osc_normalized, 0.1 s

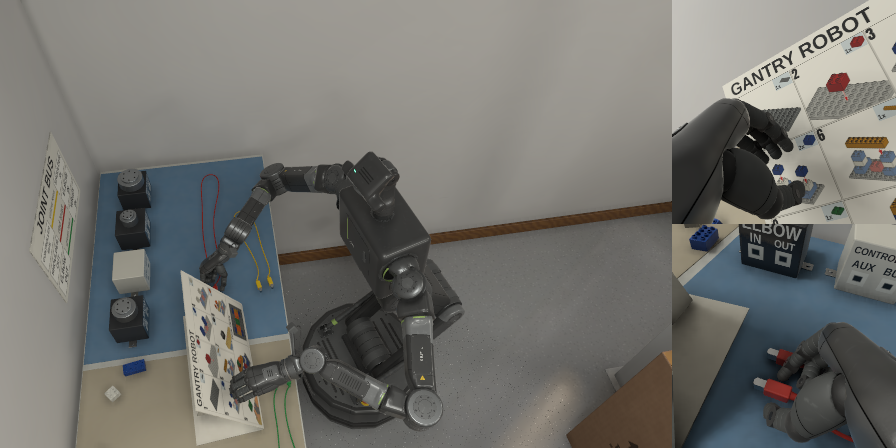R 511 -179 15, 11 46 -88, 96 -29 -3, 15, tips 15 25 124, 16 66 125, 7 44 75, -10 40 66, -22 39 59. L 547 236 166, 54 -20 -82, -84 -1 -55, 32, tips 15 -24 124, 21 -70 125, 4 -70 125, -12 -70 122, -28 -73 109. Base. Camera 606 848 1652, -28 -54 -79, -90 43 3

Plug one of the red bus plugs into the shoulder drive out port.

[0.000, 0.000, 0.000, 0.000, 0.000, 0.000, 0.67, 0.000, 0.000, 0.000, 0.000, 0.000, 0.000, 0.000, 0.000, 0.000, 0.000, 0.000, 0.000, 0.000, 0.000, 0.000, 0.000, 0.000, 0.000, 0.000, 0.000, 0.000, 0.34, 0.000, 0.000, 0.000, 0.000, 0.000, 0.000, 0.000, 0.000, 0.000, 0.000, 0.000, 0.000, 0.000, 0.000, 0.000, 0.000, 0.000, 0.000]
